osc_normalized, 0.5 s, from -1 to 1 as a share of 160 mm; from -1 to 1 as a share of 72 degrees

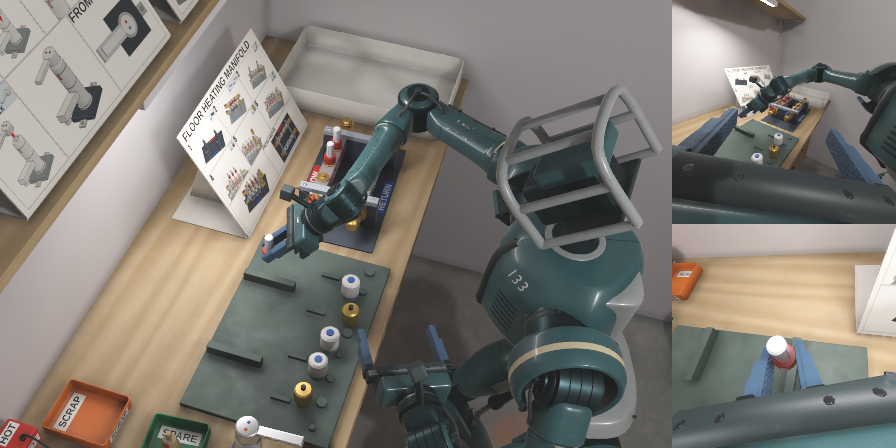R 568 -168 923, 71 7 -70, 10 -100 -1, 26. L 321 160 1113, 23 -97 -7, -97 -22 -12, 110. Base. Camera 431 953 2241, 0 -68 -74, -100 -5 4

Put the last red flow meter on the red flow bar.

[-0.246, -0.695, 0.029, -0.001, 0.000, -0.101, 1.00, 0.000, 0.000, 0.000, 0.000, 0.000, 0.000, -1.00, 0.000, 0.000, 0.000]
